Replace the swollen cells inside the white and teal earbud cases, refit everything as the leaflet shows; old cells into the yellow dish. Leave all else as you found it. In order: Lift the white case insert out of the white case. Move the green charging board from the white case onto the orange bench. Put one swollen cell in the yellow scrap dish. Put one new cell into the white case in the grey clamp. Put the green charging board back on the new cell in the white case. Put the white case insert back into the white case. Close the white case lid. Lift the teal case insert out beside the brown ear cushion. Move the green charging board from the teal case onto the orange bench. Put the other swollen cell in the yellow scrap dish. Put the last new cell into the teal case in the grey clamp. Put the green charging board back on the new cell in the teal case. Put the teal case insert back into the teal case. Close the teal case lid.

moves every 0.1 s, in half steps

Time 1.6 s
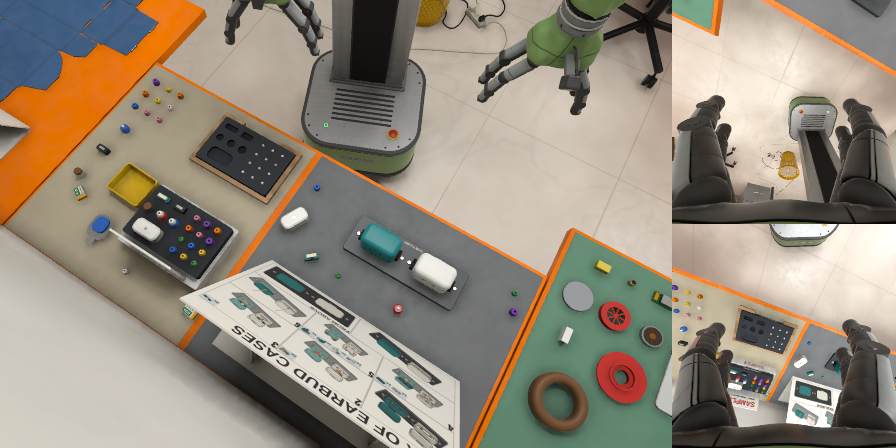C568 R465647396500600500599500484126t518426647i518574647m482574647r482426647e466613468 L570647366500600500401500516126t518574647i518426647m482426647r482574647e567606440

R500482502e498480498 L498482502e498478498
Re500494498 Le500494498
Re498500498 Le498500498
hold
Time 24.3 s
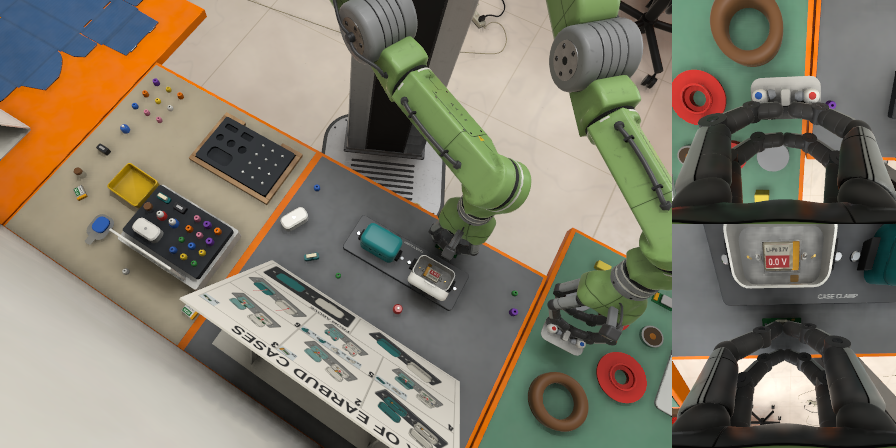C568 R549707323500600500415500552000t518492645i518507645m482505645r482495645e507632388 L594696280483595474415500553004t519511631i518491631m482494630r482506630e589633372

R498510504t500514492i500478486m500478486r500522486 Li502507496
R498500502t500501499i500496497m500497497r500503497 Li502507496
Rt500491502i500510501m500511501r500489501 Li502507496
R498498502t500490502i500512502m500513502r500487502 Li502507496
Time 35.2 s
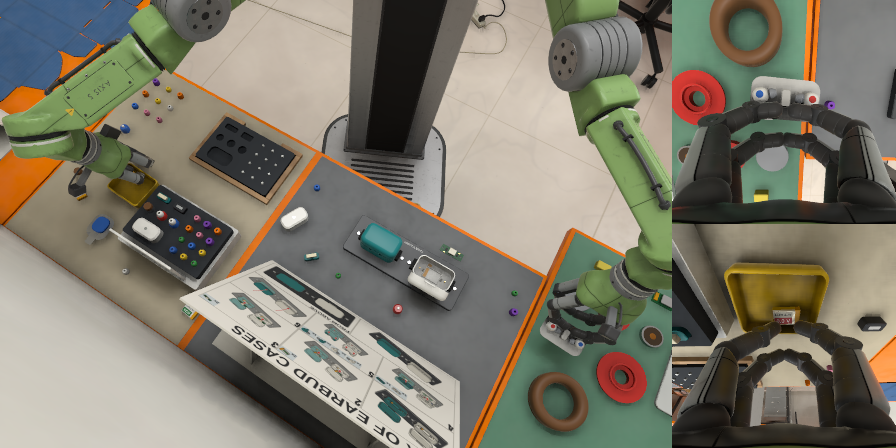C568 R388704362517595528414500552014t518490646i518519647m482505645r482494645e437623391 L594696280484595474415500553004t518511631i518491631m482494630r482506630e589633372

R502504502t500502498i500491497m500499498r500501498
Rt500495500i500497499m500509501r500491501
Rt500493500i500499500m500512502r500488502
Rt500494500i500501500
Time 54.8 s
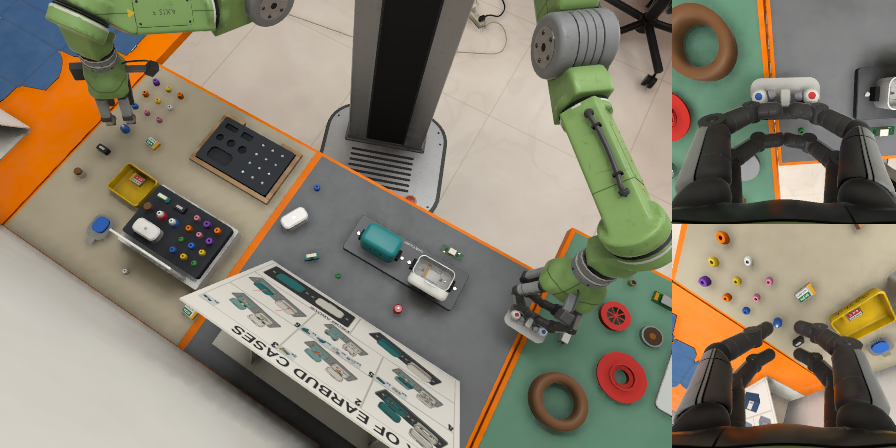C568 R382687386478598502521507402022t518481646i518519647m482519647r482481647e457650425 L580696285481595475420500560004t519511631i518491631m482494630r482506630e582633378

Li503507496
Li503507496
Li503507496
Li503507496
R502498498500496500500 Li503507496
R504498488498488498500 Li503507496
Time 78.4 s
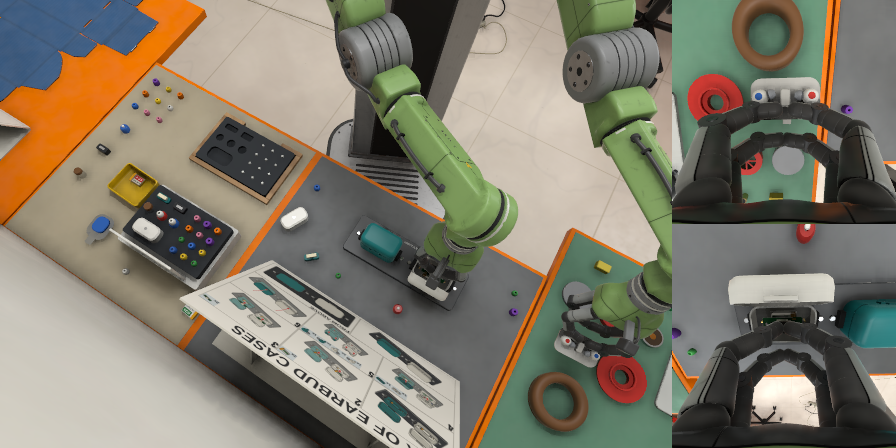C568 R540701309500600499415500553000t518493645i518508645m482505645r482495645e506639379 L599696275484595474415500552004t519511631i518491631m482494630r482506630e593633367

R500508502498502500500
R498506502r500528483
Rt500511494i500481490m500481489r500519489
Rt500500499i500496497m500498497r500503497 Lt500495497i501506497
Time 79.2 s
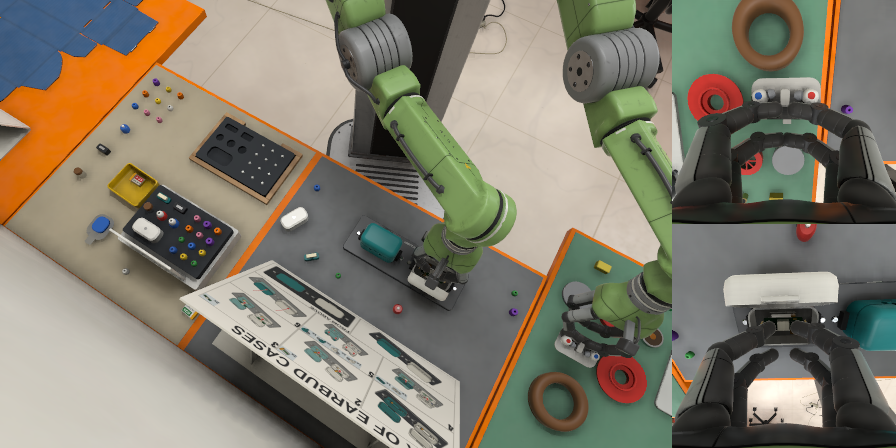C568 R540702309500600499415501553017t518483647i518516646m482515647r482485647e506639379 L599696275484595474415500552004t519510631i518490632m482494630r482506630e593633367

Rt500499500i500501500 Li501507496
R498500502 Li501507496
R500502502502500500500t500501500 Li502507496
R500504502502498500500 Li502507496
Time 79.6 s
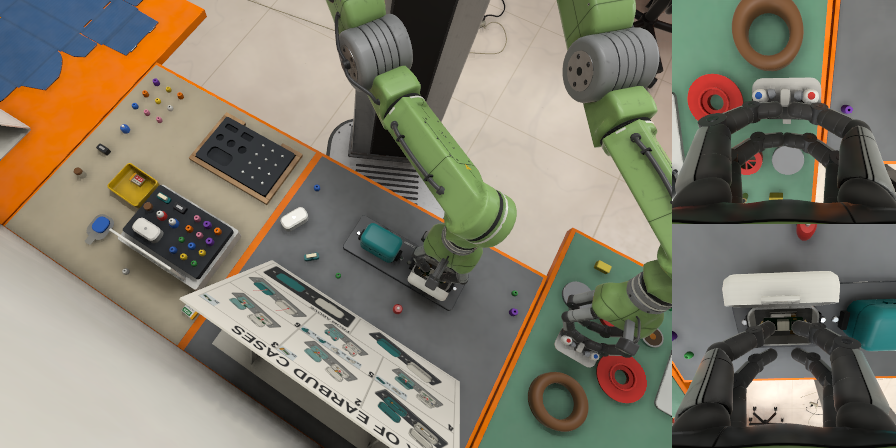C568 R540702309500600499415500553017t518484646i518517646m482516647r482483647e506639379 L599696275484595474415500552004t519511631i518491632m482494630r482506630e593633367

Li502507496
R498500504t500499500 Li502507496
R498488504 Li502507496
R500474506 Li502507496
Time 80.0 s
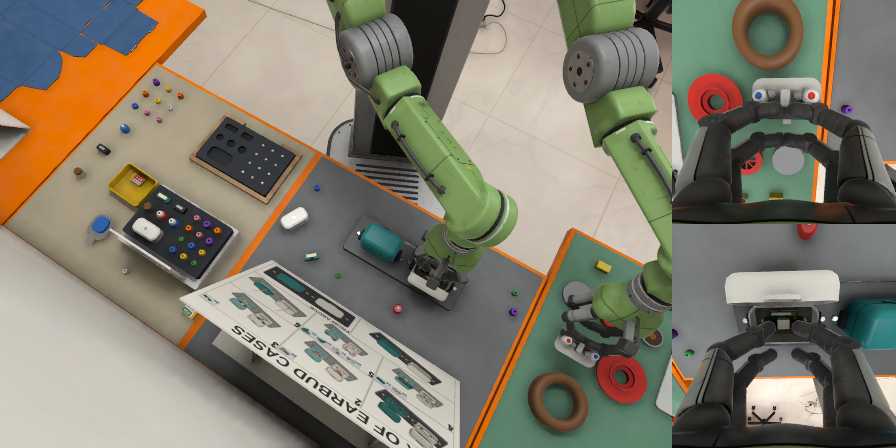C568 R541702309500600500415500553018t518484646i518517646m482516647r482483647e506639379 L599696275484595474415500552004t519511631i518491632m482494630r482506630e593633367

R504466512 Li502507496
R508470520 Li502507496
R506482516 Li502507495
R502492506 Li502507495
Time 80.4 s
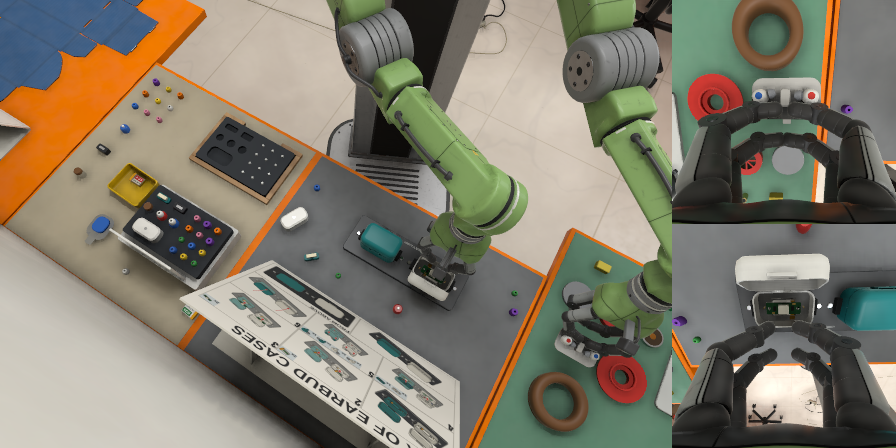C568 R542696312500600499415500553018t518483646i518517646m482516647r482483647e507638381 L599696275484595474415500552004t519511631i518491632m482494630r482506630e593633367

Li502507496
Li502507496
R494498502 L496498504i502507496
R480492506 L484498510i502507496
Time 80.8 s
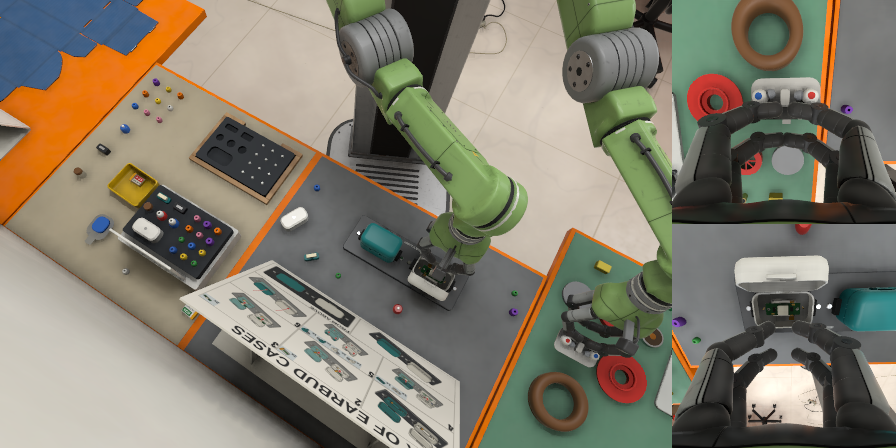C568 R541696312500600500415500553018t518483646i518517646m482516647r482483647e506638381 L599696275484595474415500552004t519511631i518490632m482494630r482506630e593633368

R462484511 L470496521i502507496
R436474518 L451496533498500500500i502507496
R413468522 L435498542i502507496
R401468526 L427498546i502508496m500504498r500496498
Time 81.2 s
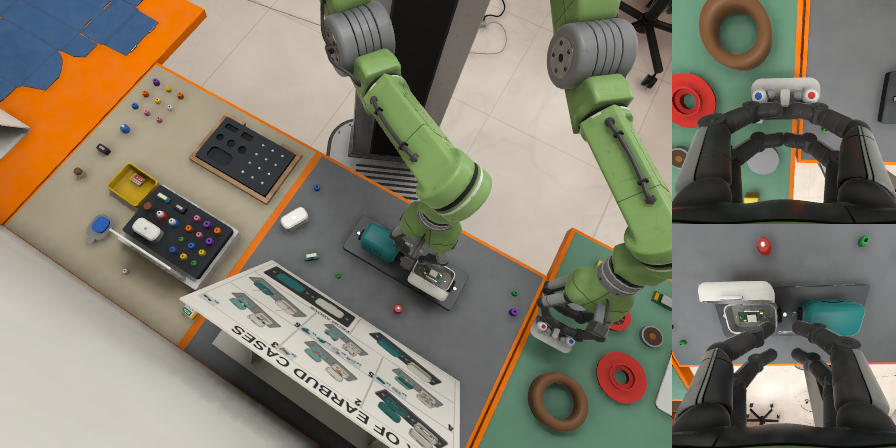C568 R527690315500600499415501553018t518483646i518517646m482516647r482483647e500639386 L588696282484595473415500552004t519511631i518490632m482494630r482506630e589635375

R397470526 L429498546498500502500i502509495m500505497r500495497
R395478525 L429500546t499494496i502510494m500506497r500494497
R395488525 L429500546i502511493m500507496r500493496
R395496525 L429500546500500502500i502510494m500506497r500494497
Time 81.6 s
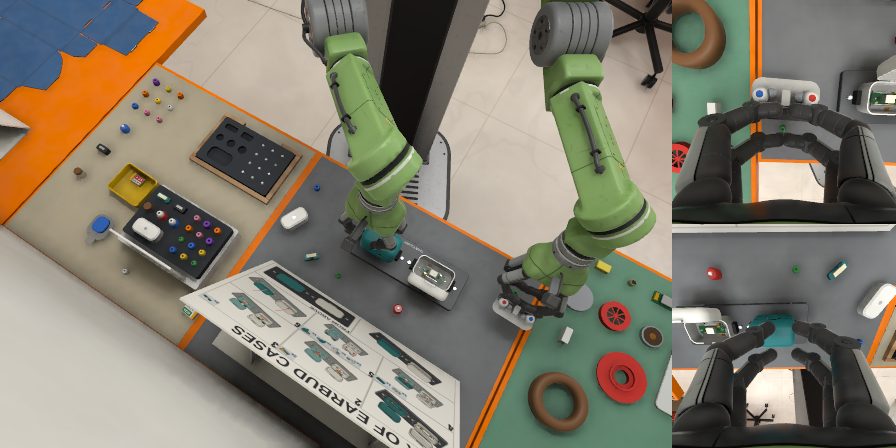C568 R504686321501600499415501553018t518483646i518517646m482516647r482483647e491640395 L572696292483594472414500552004t518511631i518491631m482494629r482506629e584637386

R393498527 L431500546498500502500i502511494
R391500527 L431500546i502509494
R393502527 L429498548498500502500t501495497i502508495m500505498r500495498
R393506525 L429500548t501496497i502507496m500503498r500497498
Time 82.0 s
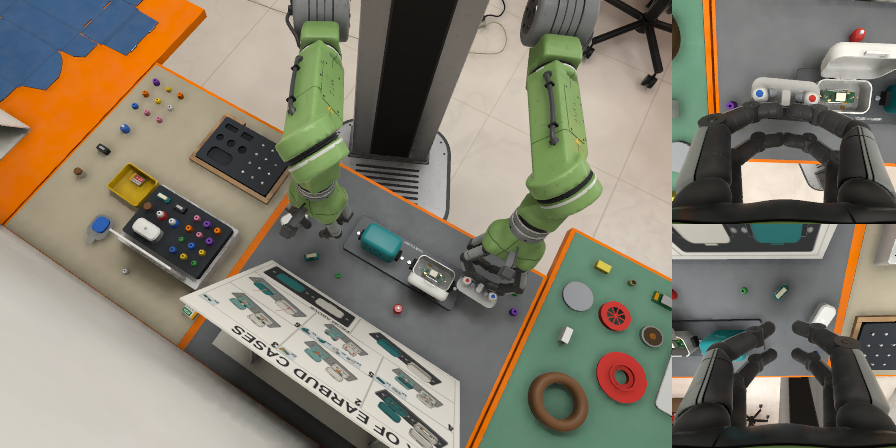C568 R481687326501600499415501553018t518483646i518517646m482516647r482483647e486640401 L557696302483594470414501552004t518511631i518491631m482494630r482506630e582638396

R395510525502500502500 L431500546i502507496
R397512524 L433500542498500502500i502507496m500503498r500497498
R403514524 L441502537i502507496
R422512520 L459506525i502507496
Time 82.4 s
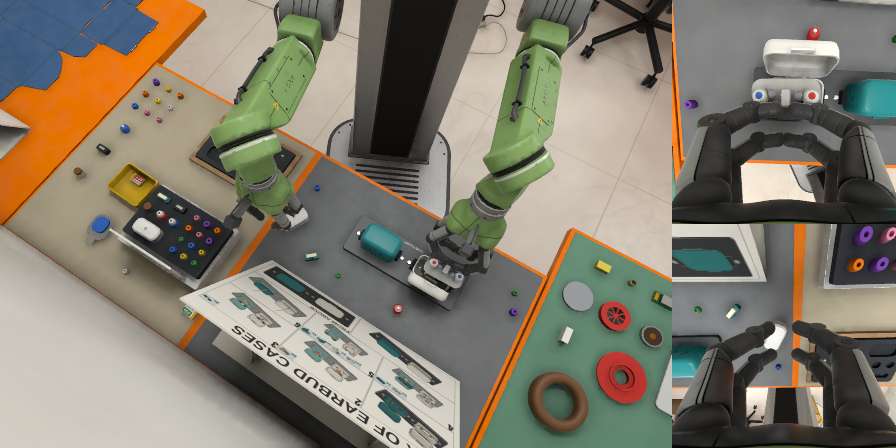C568 R460689331501600500415501553018t518483646i518517646m482516647r482483647e482639404 L544697310483593469414501551004t519511631i518491631m482494630r482506630e582638402

R448508515 L478512515i502507496
R474502507 L490518504i502507496
L496520496i502507496
L500514498i502507496
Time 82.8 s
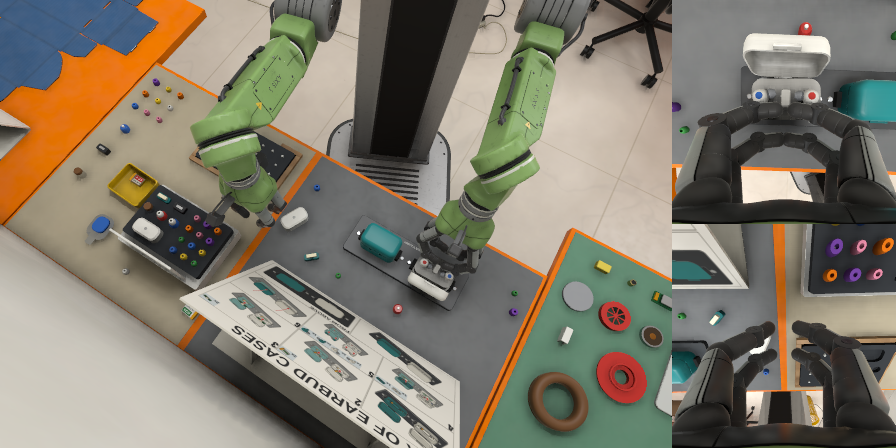C568 R455690332500600500415500553018t518483646i518517646m482516647r482483647e480640404 L541701310482594469414501551004t519511631i518491632m482494630r482506630e581639401

R502500502 Li502507496
Li502507496
L500498502i502507496
Li502507496
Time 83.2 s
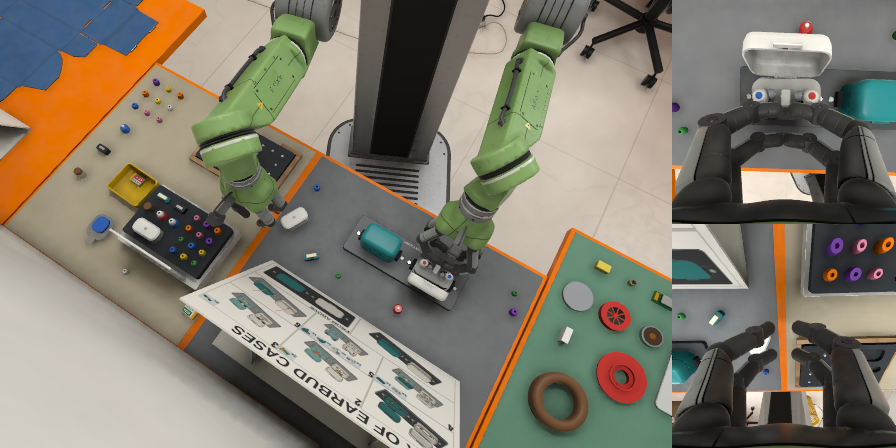C568 R455690332500600500415500553018t518483646i518517646m482516647r482483647e480640404 L541701311482593469414500551004t519511631i518491632m482494630r482506630e581639402

Li502507496
R502498502 Li502507496
Li502507496
R502498502 Li502507496
Li502507496
Li502507496
Li502507496
L502502500498502502500i502507496
L504508498494506504500i502507496
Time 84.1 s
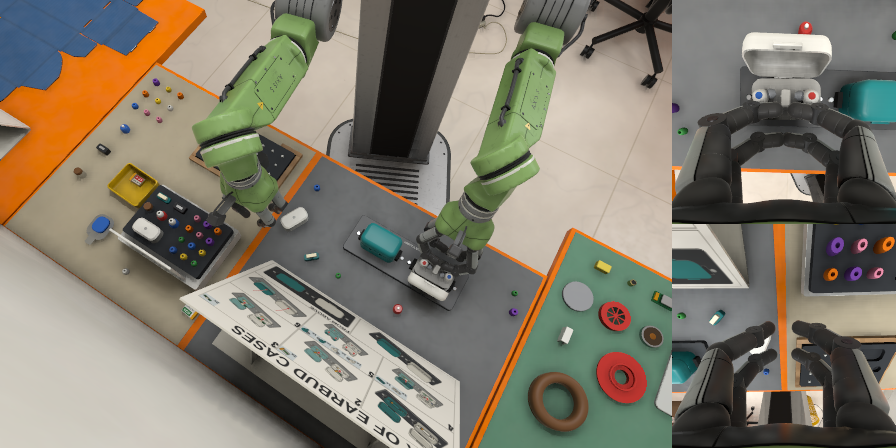C568 R455690332500600500415500553018t518483646i518517646m482516647r482483647e480640404 L541701310481593469415500552004t519511631i518491632m482494630r482506630e581639402

L504514498494506504500i502507496
L502514500i502507496
L502512502i502507496
L502514502t500494497i502507496m500504498r500496498
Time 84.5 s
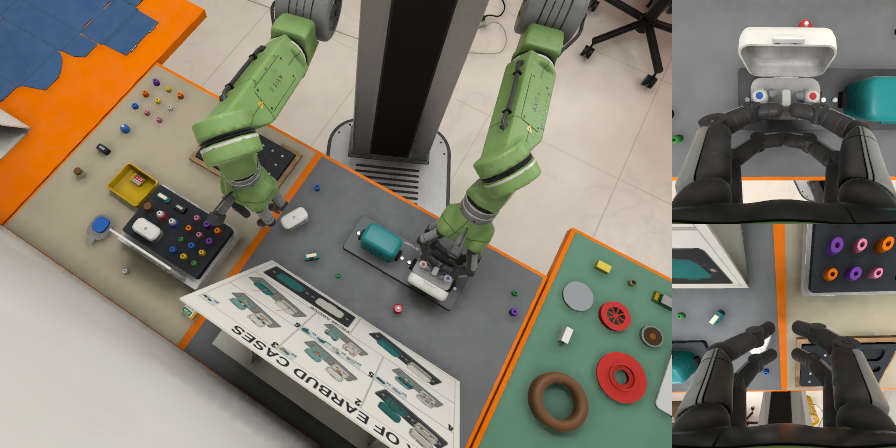C568 R455690332500600500415500553018t518483646i518517646m482516647r482483647e480640404 L542704310479592467416500554004t519511631i518491631m482494630r482506630e582641403

L500512500t500495497i502506496m500503498r500497498
Li502507496m500504498r500496498
Lt500494497i502508496m500505497r500495497
Lt500493497i502509496m500506497r500494497
Lt500492496i502510495m500507496r500493496
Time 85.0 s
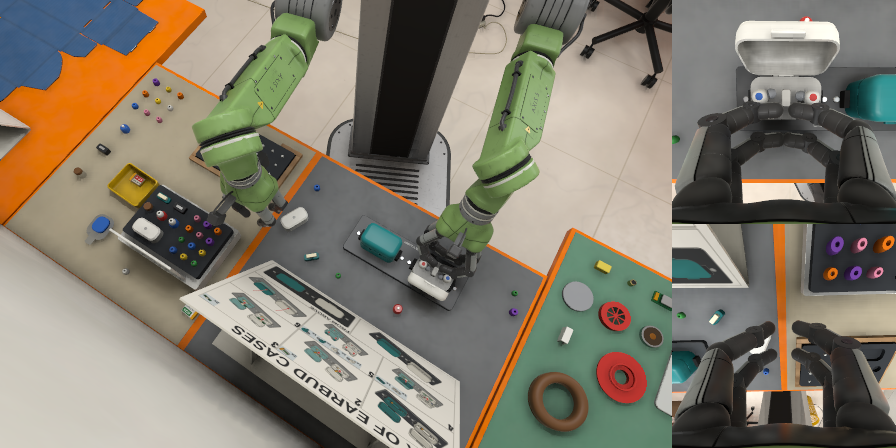C568 R455690332500600500415500553018t518483646i518517646m482516647r482483647e480640404 L542705310479592467416500554004t519511631i518491631m482494629r482506629e582641403

L502502500t500496498i501505497m500504498r500496498
L502500500t500501500i500501500m500500501r500500501
Li500499500m500499500r500501500
L502498500t500502500i500498500m500498500r500502500
L500496502506500498500t500503500i500496500m500498499r500502499
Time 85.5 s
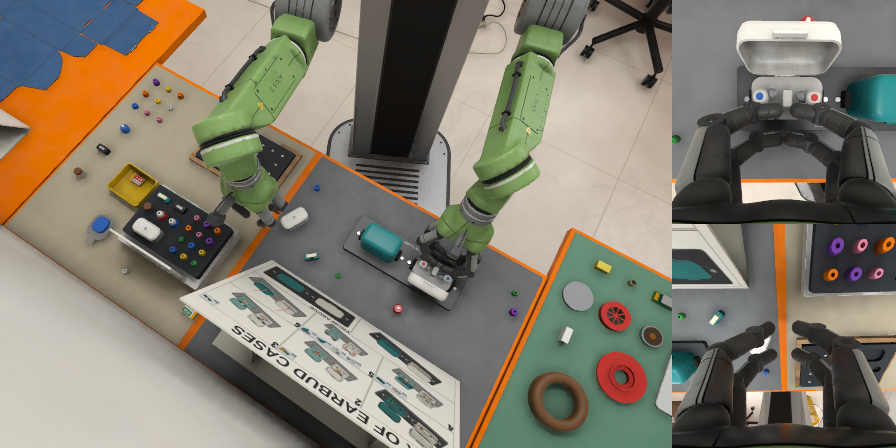C568 R455690332500600500415500553018t518483646i518517646m482516647r482483647e480640404 L542705310479592468416500554007t519513631i518491630m482492630r482508630e582641403

L500492506512498492500t500503500i500495501m500497500r500503500
L500484506518496490500t500503500i500495500m500496500r500504500
L500476504520498490500t500501500m500494500r500505500
L496476494520500488500t500499500i500499500m500496501
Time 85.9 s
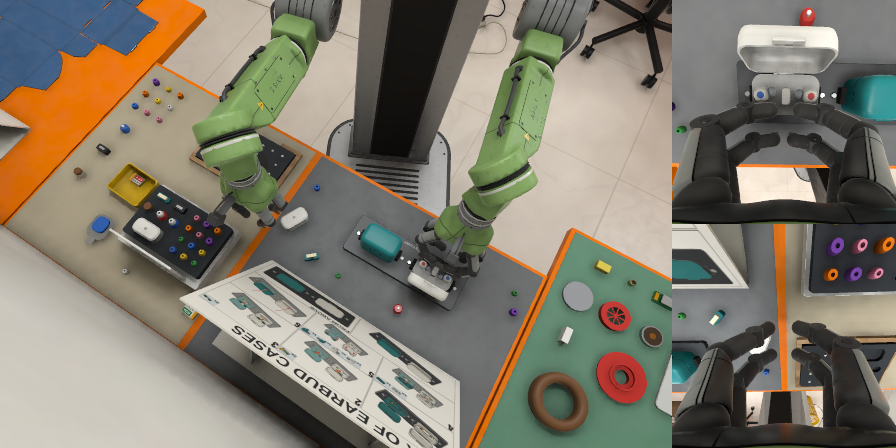C568 R455690332500600500415500553018t518483646i518517646m482516647r482483647e480640404 L542701311486597479415499553015t519516631i518486630m482488630r482512630e579638397

L490484486524500483500t500498500r500502501
L488490480528500483500r500501501
L485492476530500483500
L488496480526500485500
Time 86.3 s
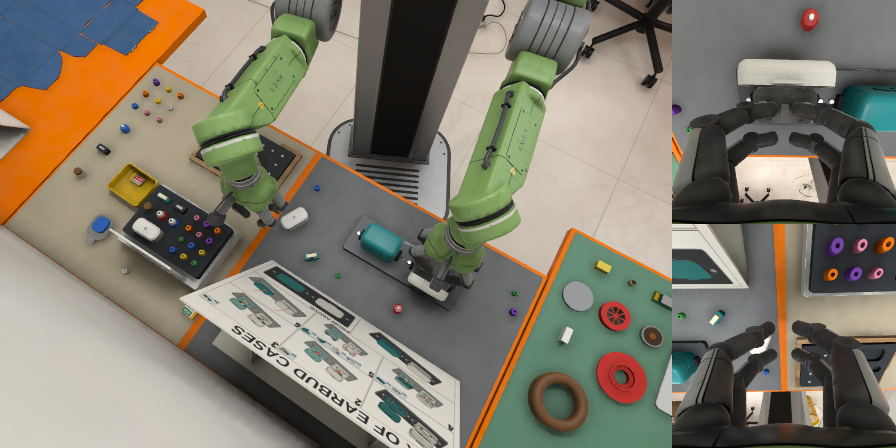C568 R455690332500600500415500553018t518483646i518517646m482516647r482483647e480640404 L539700307499600499415500553013t519514631i518486631m482486631r482514631e572632380

L490498484518500488500
L496500492510500494500
hold
hold
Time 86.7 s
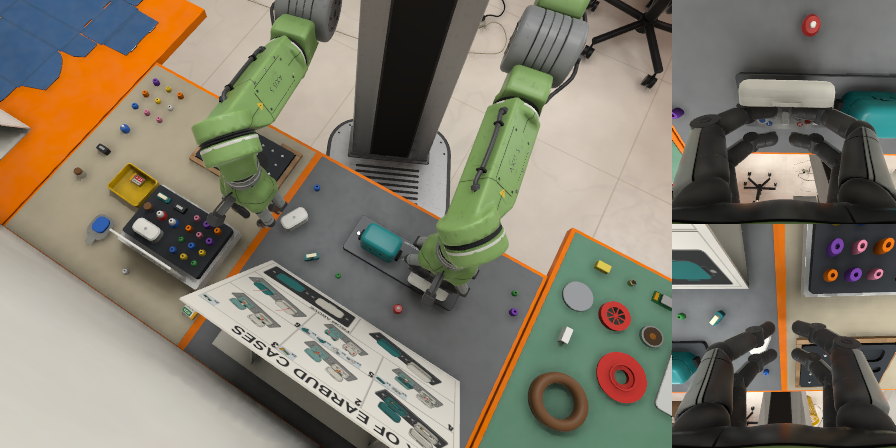C568 R455690332500600500415500553018t518483646i518517646m482516647r482483647e480640404 L538700305503600505415500553013t519514631i518486631m482486631r482514631e568628372

L502500504
L500500502
L500506502
L500516502498500500500
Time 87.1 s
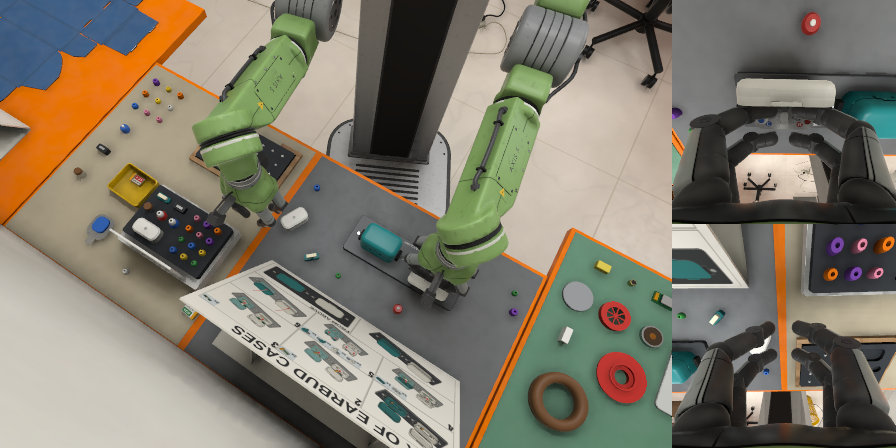C568 R455690332500600500415500553018t518483646i518517646m482516647r482483647e480640404 L538701305503600505415500553013t519514631i518486631m482486631r482514631e568628372

L502518506
R502498502 L504510510
L504498508
L502486504
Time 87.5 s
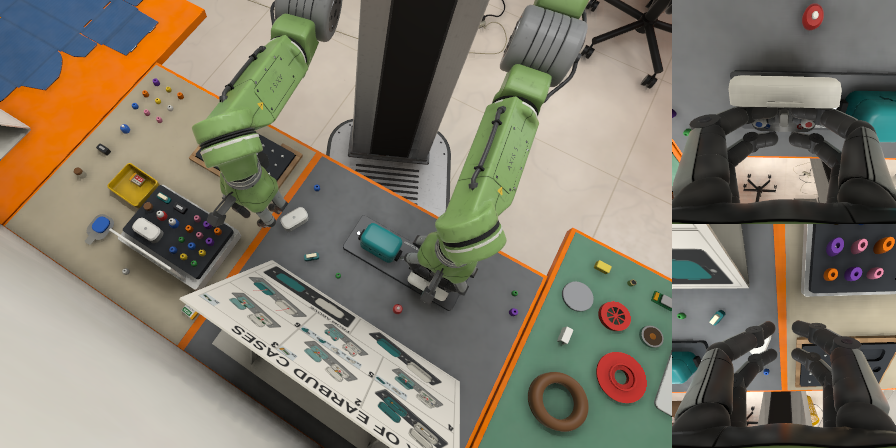C568 R455690332500600500415500553018t518483646i518517646m482516647r482483647e480640404 L539703306503600504415500553013t519514631i518486631m482486631r482514631e568630373

L504478508498500500500t500495500i500505500m500505500r500495500
L510470518496500502500e513504526
L515470526494500504500t500495500i500505500m500505500r500495500
L517474528494500504500t500496500i500505500m500505500r500495500
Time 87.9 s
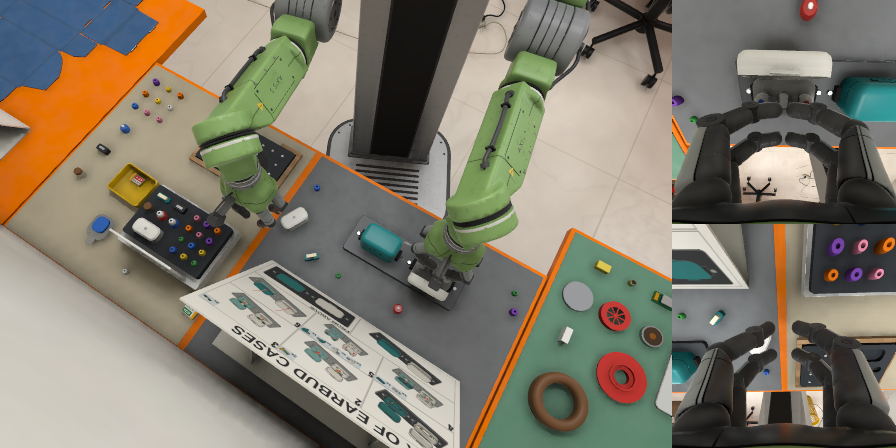C568 R455690332500600500415500553018t518483646i518517646m482516647r482483647e480640404 L541697310501600501415500553002t519509631i518491631m482491631r482509631e571630379

L515482522t500496500i500505500m500505500r500495500
Lt500496500i500505500r500496500
L502498502500500500500t500498499i500504498m500504498r500496498
Lt500497497i500506496m500506496r500494496
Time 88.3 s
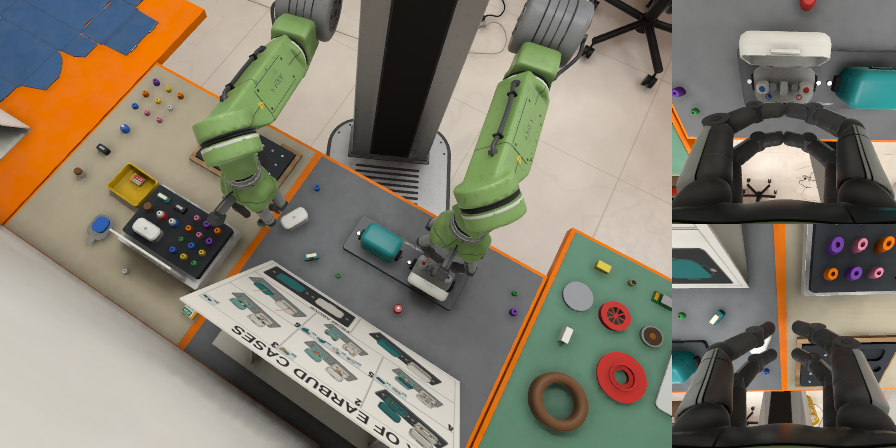C568 R455690332500600500415500553018t518483646i518517646m482516647r482483647e480640404 L542695312500600500415500553000t519506631i518494631m482494631r482506631e573630383

L500500500t500498498i500505497m500505497r500495497
L498492496i500504498
L494476488
L485468474
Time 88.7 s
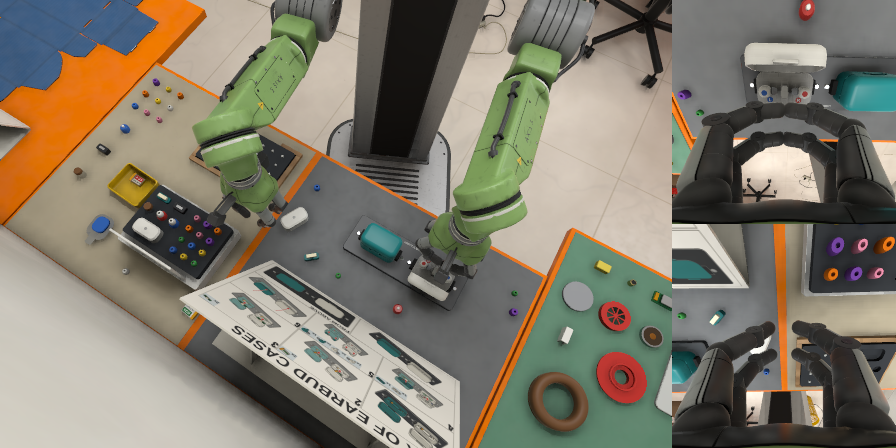C568 R455690332500600500415500553018t518483646i518517646m482516647r482483647e480640404 L541692309500600500415500553000t519506631i518494631m482494631r482506631e572629381

L475468459r500496498
L469478451m500504498
L469494451i500503498
L477512465r500497498
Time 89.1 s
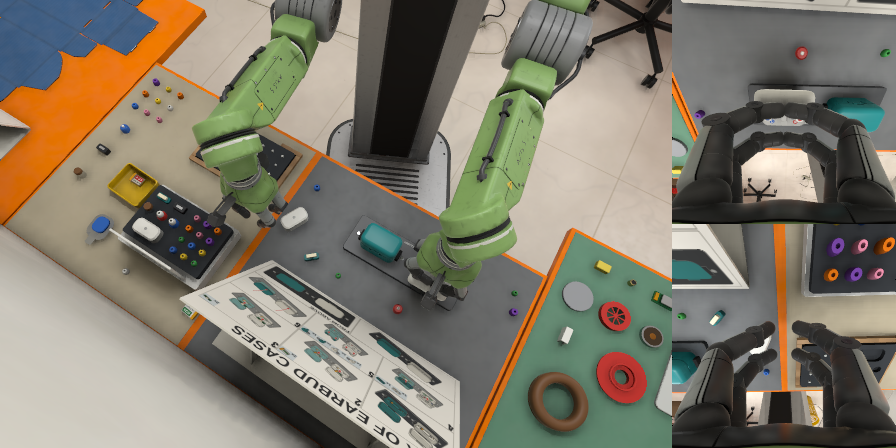C568 R455690332500600500415500553018t518483646i518517646m482516647r482483647e480640404 L534690299500600500415500553000t519506631i518494631m482494631r482506631e567625370

L490524484t500499499
L504520506m500503498
L515504524
L523494535
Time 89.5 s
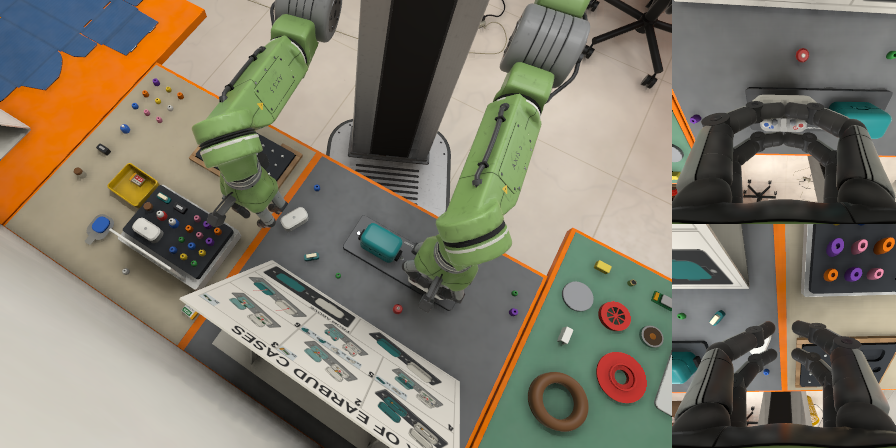C568 R455690332500600500415500553018t518483646i518517646m482516647r482483647e480640404 L535692301500600500415500553000t519507630i518494630m482494631r482506631e567626370

L527494543r500497498
L529502545
L527512543t500493495i500510493m500511493r500489493
L525524539t500488492i500518487m500519486r500482487
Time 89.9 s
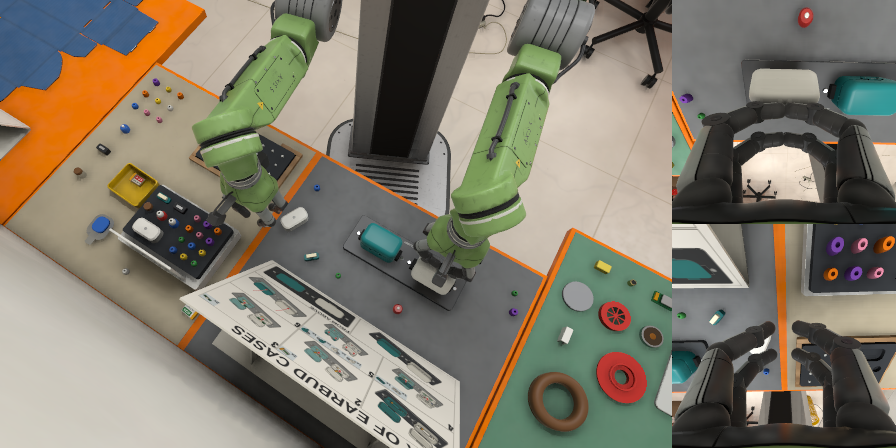C568 R455690332500600500415500553018t518483646i518517646m482516647r482483647e480640404 L541693310500600499415500553000t519506630i518495630m482494630r482506630e571628380

L523532535502498500500t500486490i500521484m500522483r500478484
L519530528
L510522516
L506518510t500486491i500521485m500522484
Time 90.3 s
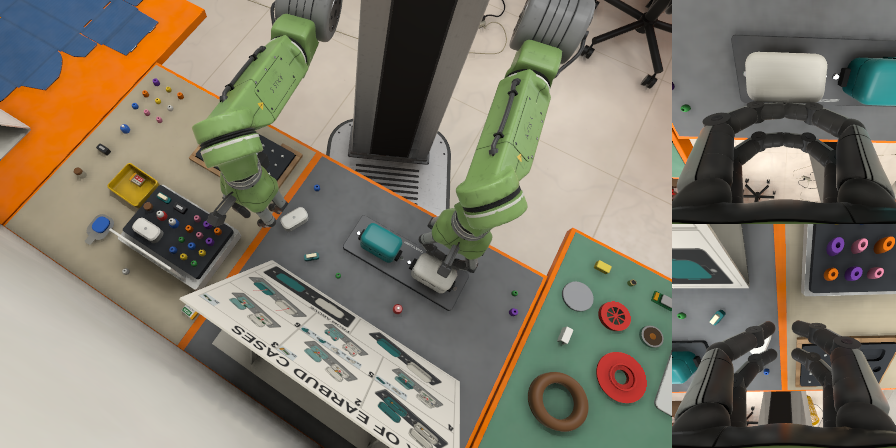C568 R455690332500600500415500553018t518483646i518517646m482516647r482483647e480640404 L544699314500600500415500552000t519505629i518495629m482495630r482505629e574631385

Re500498498 L504516508e502514504
L502516506t500488492i500519487m500520486r500480486
L502516504t499492494i500514491m500515490r500485491
L502512504t499494496i500511494m500511493r500489494
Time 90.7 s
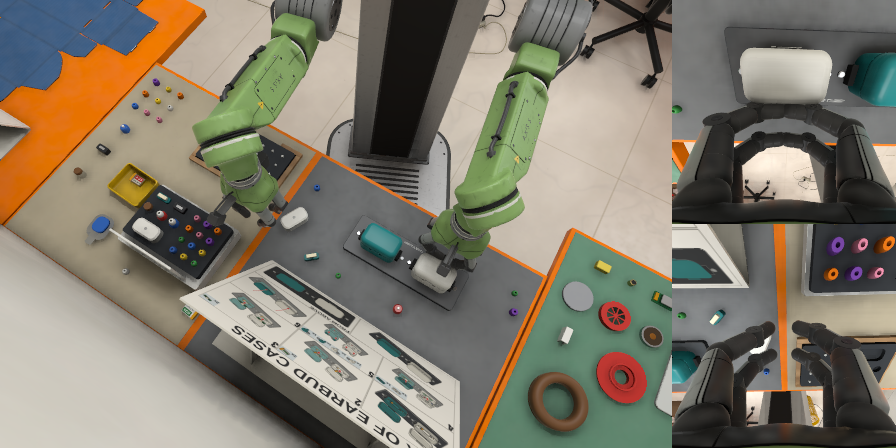C568 R455690332500600500415500553018t518483646i518517646m482516647r482483647e480639404 L544703315500600500415500552000t518505630i518495630m482495630r482505630e575633386

Lt500493496i500513493m500513492r500487493
Lt500493496i500511494m500512493r500488493
Lt500492495i500514492m500515491r500486491
Lt500490494i500516490m500517489r500484490
L502498506t500488492i500519487m500520486r500481486e500488500
L504486512502502498500t500487491i500520486m500521484r500479485e502486506
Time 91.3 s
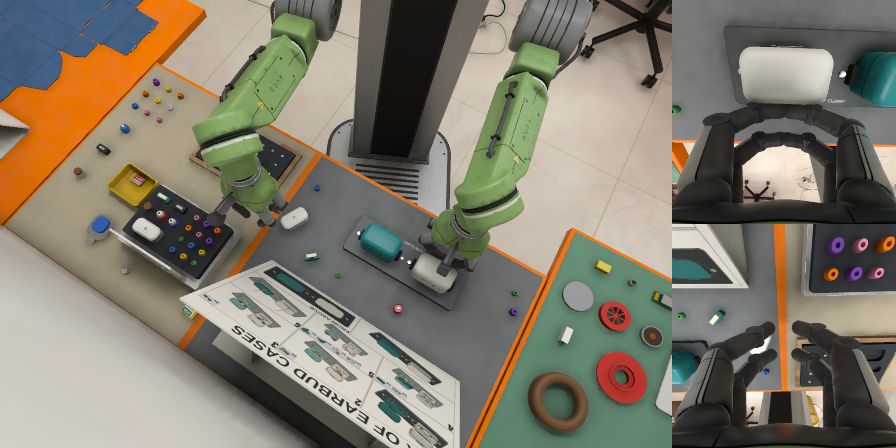C568 R455690332500600500415500553018t518483646i518517646m482516647r482483647e480639404 L545703316500600500415500552000t518505630i518495630m482495630r482505630e575633387

L496476518t500486490i500521484m500522483r500478484
L479470529
L457470539
L439478549
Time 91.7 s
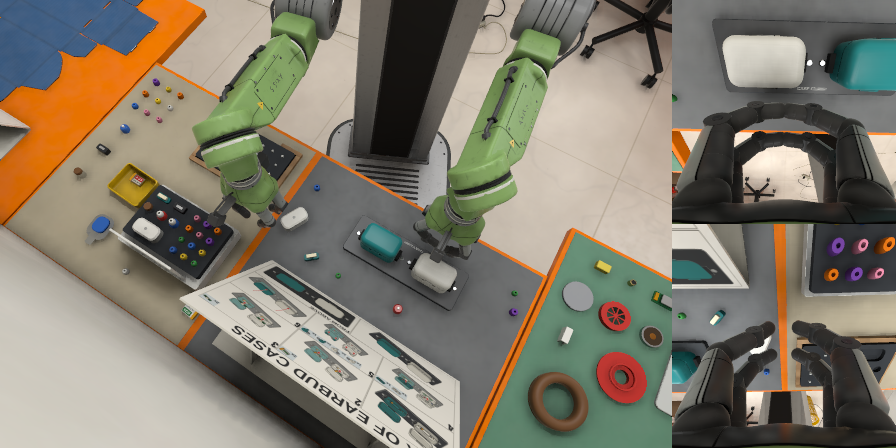C568 R455690332500600500415500553018t518483646i518517646m482516647r482483647e480639404 L540697321501600500415500553000t518505630i518495630m482495630r482505630e574630390

L429486554
L429494554
L441498547t500488491i500519486m500520485r500481486
L457498533t500493494i500513491m500514490r500486490
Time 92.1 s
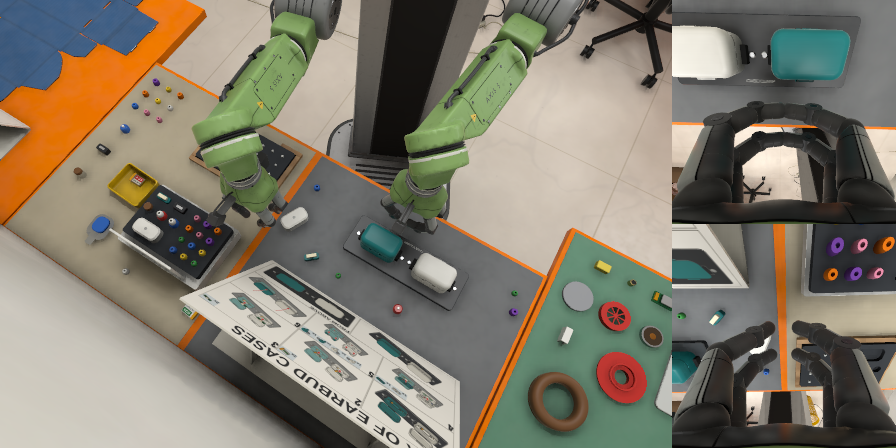C568 R455690332500600500415500553018t518483646i518517646m482516647r482483647e480639404 L527696331501600500415501553000t518505630i518495630m482495630r482505630e572629393

L476500521t500497497i500507496m500508495r500493495
L490500510t500501500i500500499m500501499r500499499
Lt500501499m500501498
Lt500501499i500500499m500501498r500499498
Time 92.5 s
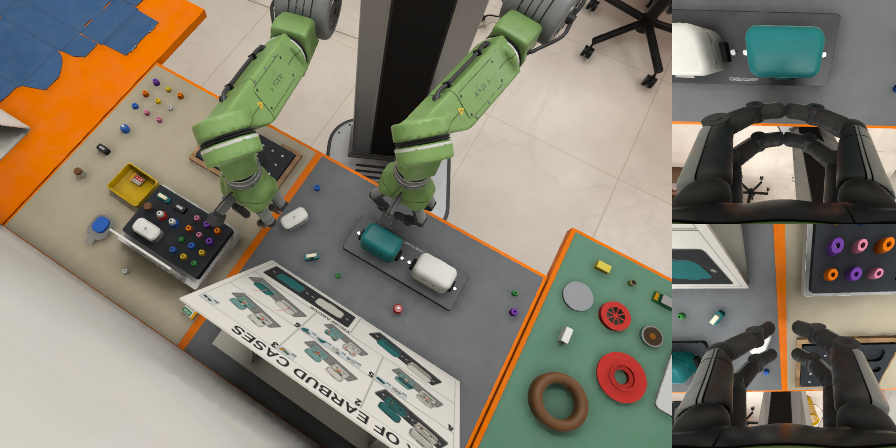C568 R455690332500600500415500553018t518483646i518517646m482516647r482483647e480639404 L522696335501600501415500553000t518507630i518494630m482494630r482506630e571628393

hold
Lr500499499
Lt500494496i500509494m500509493r500491494
L504498502t500488492i500516488m500517487r500483488
Lt500488492i500517488m500517487r500482487
Lt500493496i500510493m500512492r500488492
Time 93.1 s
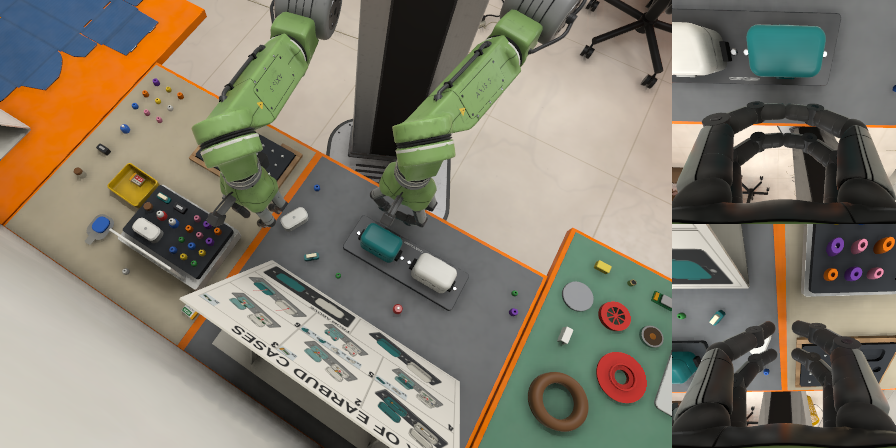C568 R455690332500600500415500553018t518483646i518517646m482516647r482483647e480639404 L522695335501600501415500553000t518506628i518495628m482495628r482505628e571628394

Lt500498499i500504498m500505497r500495497
Lt500502501i500498501m500499501r500501501
L500502502t500503501r500502501
L500518500r500501500
L498534498498500502500t500498498i500503498m500504497r500497497
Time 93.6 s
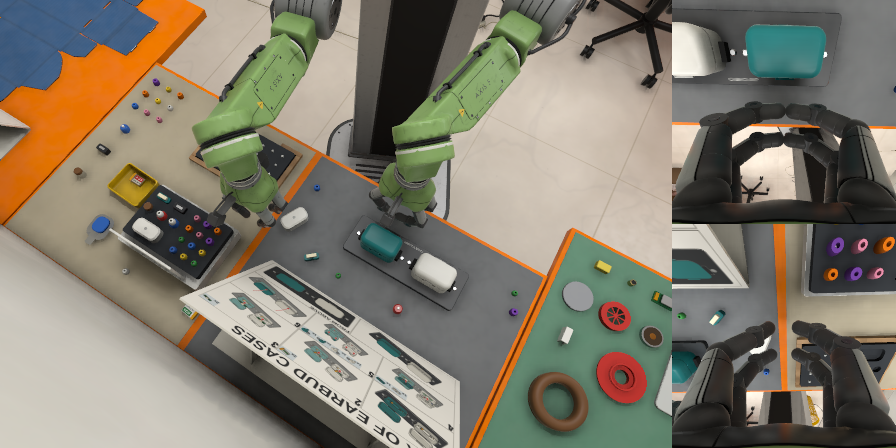C568 R455690332500600500415500553018t518483646i518517646m482516647r482483647e480639404 L522697335501600501415500553000t518509629i518493629m482493630r482507629e571629393

L498546496t500491494i500512492m500512491r500488491
L498548494t500486490i500519485m500518484r500481485
L496538492t500502503i500497503m500496503r500503503
L494524490t500502503
